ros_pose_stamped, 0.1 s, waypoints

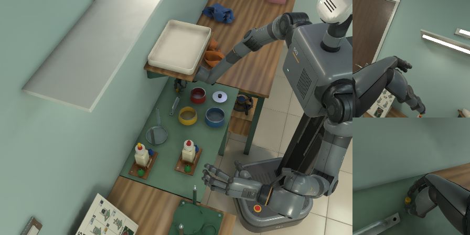R 517 -514 17, 39 17 -90, 24 -97 -8, 15, tips 17 25 124, 25 68 125, 6 44 75, -13 40 67. L 525 331 608, 32 -89 -31, -91 -20 -36, 96, tips 17 13 122, 29 -106 124, 6 -107 125, -18 -107 121. Base. Camera 733 793 1564, -9 -58 -81, -98 19 -3
right_pose: {position: {x: 0.5168, y: -0.5144, z: 0.0173}, orientation: {x: -0.969, y: -0.111, z: -0.210, w: 0.066}}
right_gripper: {position: 0.0148}
right_thumb: {thumb_x: 0.0169, thumb_y: 0.0248, thumb_z: 0.1239}
right_index: {index_x: 0.0255, index_y: 0.0683, index_z: 0.1250}
right_middle: {middle_x: 0.0056, middle_y: 0.0438, middle_z: 0.0746}
right_ring: {ring_x: -0.0131, ring_y: 0.0404, ring_z: 0.0665}
left_pose: {position: {x: 0.5251, y: 0.3312, z: 0.6081}, orientation: {x: 0.561, y: -0.585, z: 0.535, w: 0.239}}
left_gripper: {position: 0.0960}
left_thumb: {thumb_x: 0.0168, thumb_y: 0.0126, thumb_z: 0.1220}
left_index: {index_x: 0.0291, index_y: -0.1059, index_z: 0.1235}
left_middle: {middle_x: 0.0056, middle_y: -0.1069, middle_z: 0.1246}
left_ring: {ring_x: -0.0180, ring_y: -0.1070, ring_z: 0.1210}
base: {forward: 0.0000, left: 0.0000, turn_left: 0.000}

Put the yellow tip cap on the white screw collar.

right_pose: {position: {x: 0.5159, y: -0.5128, z: 0.0175}, orientation: {x: -0.969, y: -0.111, z: -0.210, w: 0.066}}
right_gripper: {position: 0.0039}
right_thumb: {thumb_x: 0.0168, thumb_y: 0.0310, thumb_z: 0.1239}
right_index: {index_x: 0.0245, index_y: 0.0573, index_z: 0.1250}
right_middle: {middle_x: 0.0056, middle_y: 0.0438, middle_z: 0.0748}
right_ring: {ring_x: -0.0131, ring_y: 0.0404, ring_z: 0.0667}
left_pose: {position: {x: 0.5253, y: 0.3317, z: 0.6081}, orientation: {x: 0.561, y: -0.585, z: 0.535, w: 0.239}}
base: {forward: -0.0001, left: 0.0000, turn_left: 0.001}
